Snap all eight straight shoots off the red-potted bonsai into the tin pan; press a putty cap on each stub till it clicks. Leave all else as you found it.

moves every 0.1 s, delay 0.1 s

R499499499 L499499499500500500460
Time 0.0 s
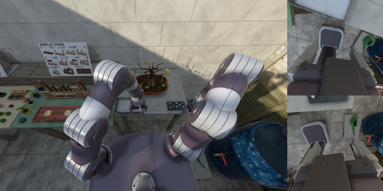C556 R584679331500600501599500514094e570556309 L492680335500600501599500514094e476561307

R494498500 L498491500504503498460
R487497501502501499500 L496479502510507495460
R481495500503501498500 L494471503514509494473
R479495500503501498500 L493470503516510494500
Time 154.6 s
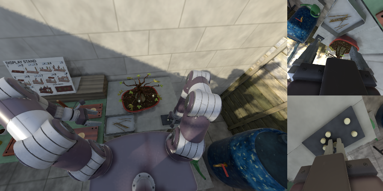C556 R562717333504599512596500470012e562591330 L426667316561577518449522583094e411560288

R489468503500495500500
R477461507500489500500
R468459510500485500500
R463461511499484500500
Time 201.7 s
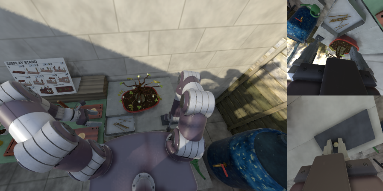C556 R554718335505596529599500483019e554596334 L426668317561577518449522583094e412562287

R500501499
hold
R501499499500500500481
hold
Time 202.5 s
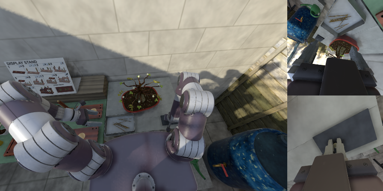C556 R554719335505596529599500483012e554597335 L426668317561577518449522583094e412562287

R498480500500499500500
R487469502500494500500
R474461506500488500500
R463460508500484500500
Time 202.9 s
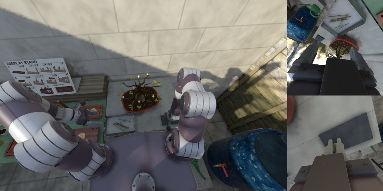C556 R550709335504596529599500488012e551589333 L426668316561577518449522583094e411562287

R458462509499482500500
R457463510499482500500
R457463510500482501500
R457464510500483501500
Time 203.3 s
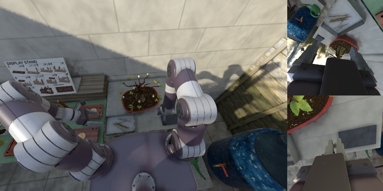C556 R533693340498596529599499513012e536571327 L426668317561577518449522583094e412562287

R457464510500484501500
R457463511500485501500
R457463512500485501500
R457463512500487501500
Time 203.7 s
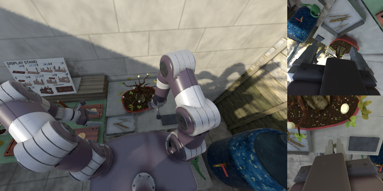C556 R515678344491596528594499534012e527557316 L426668317561577518449522583094e412562287

R457464513499488501500
R457464514499489500500
R456463515500490500500
R456464516501491500500
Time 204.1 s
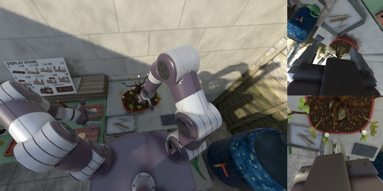C556 R497663350486596525587500549012e523548307 L426668317561577518449522583094e412562287

R457466518500493501500
R458470524500494501500
R460475531500495501500
R463483538
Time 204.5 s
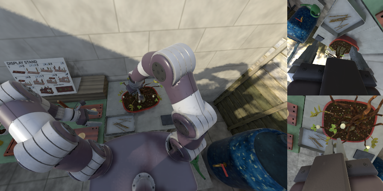C556 R479650359484596523582500558012e519546304 L426668317561577518449522583094e412562287

R467491544
R471499548501501501500
R475505549501502501500
R478509548502502501500
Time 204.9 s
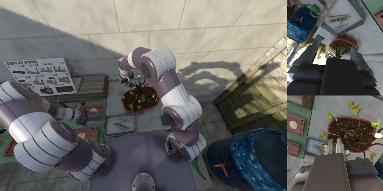C556 R466647377484596522581500559012e511554314 L426668317561577518449522583094e412562287

R482511543502502501500
R490509526
R497506510
hold
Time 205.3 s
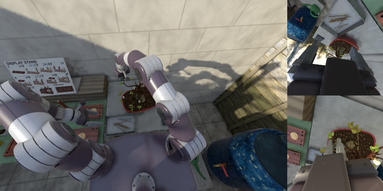C556 R459651390484596523582500557012e505569324 L426669316561577518449522583094e413562286

R502500499
hold
hold
hold
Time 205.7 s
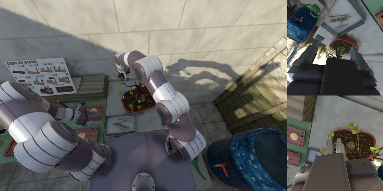C556 R459652391483596524582500557012e505569325 L426668316561577518449522583094e412562287

hold
hold
R502498498
hold
R502499499
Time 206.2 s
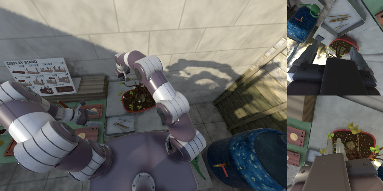C556 R459652391483596524582500557012e505569325 L426668316561577518449522583094e412562287

hold
hold
R501505498
R501511498
R501512498
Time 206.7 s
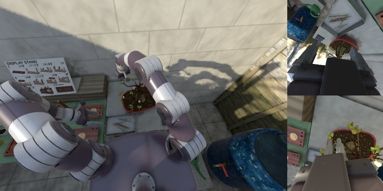C556 R459653391483596524582500557012e505569325 L426668316561577518449522583094e412562287

R501509499
R501506499
R501504499
R501503499
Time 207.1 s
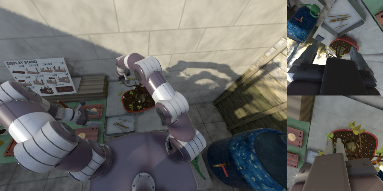C556 R459657391483596524582500557012e504571326 L426668316561577518449522583094e412562286

R502504499
R502506499
R502507499
R502508498
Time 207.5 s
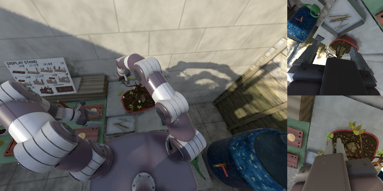C556 R459658391483595525582500557012e504572326 L426668316561577518449522583094e412562287

R502507498
hold
hold
R502504498
R502501499
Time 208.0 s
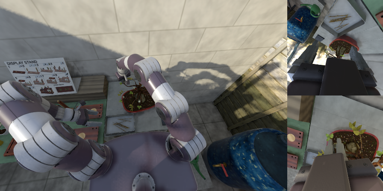C556 R459659391483595525582500557012e504572327 L426668317561577518449522583094e412562287

R502499499
R502498499
hold
hold
hold
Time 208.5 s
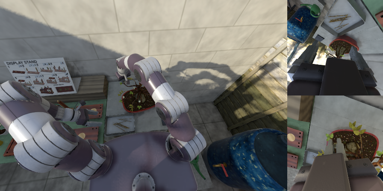C556 R459659391483596524582500557012e505572326 L426668316561577518449522583094e413562286

R501500499
R502503499500500500510
R502503499500500500506
hold
hold
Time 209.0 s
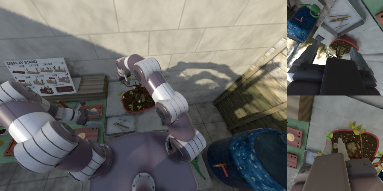C556 R459660391483596524582500557018e504573327 L426668316561577518449522583094e412562287

R501497499
R501486498
R503474497
R513470491501502501500
